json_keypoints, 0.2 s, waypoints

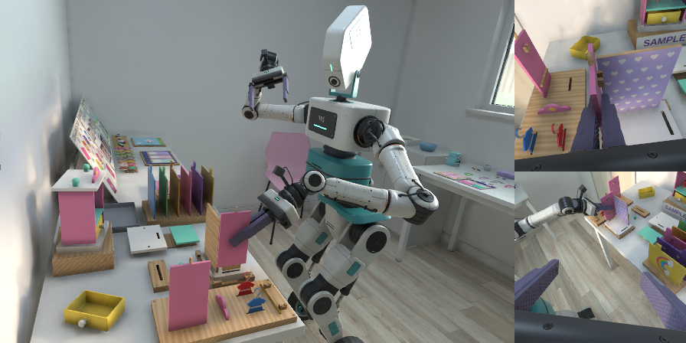R 346 -81 1178, 23 73 -64, 77 -54 -35, 128. L 608 430 879, 83 7 -55, 8 -100 0, 5. Base. Camera 856 1186 1305, -35 -89 -29, -94 33 9
{"right": {"points": [318.6, -169.1, 1255.0, 289.1, -41.1, 1203.7, 402.5, -121.2, 1152.3]}, "left": {"points": [508.7, 422.1, 945.4, 609.2, 417.8, 878.9, 607.2, 442.8, 878.9]}, "base": [0.0, 0.0, 0.000]}

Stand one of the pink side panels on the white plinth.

{"right": {"points": [318.5, -169.1, 1255.0, 289.1, -41.1, 1203.7, 402.5, -121.2, 1152.4]}, "left": {"points": [509.0, 421.2, 937.4, 609.4, 419.4, 870.9, 607.7, 439.4, 870.9]}}
